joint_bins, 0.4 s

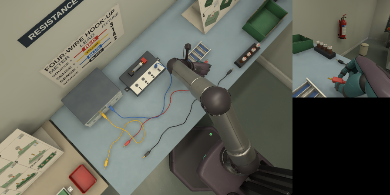R joints 6 52 -10 85 134 -79 -1, 472 -292 66, 3 -61 -79, -92 -32 21, 2, tips 16 35 124, 16 60 125, 7 45 64, -10 42 57, -22 41 51. Torso joints 676. Base. Camera 406 242 1160, 15 -16 -98, -72 -69 0

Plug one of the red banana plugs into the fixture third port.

110 108 141 151 99 127 78 0 129 133 126 129 123 126 128 128 127 128 129 127 128 128 128 128 128 128 128
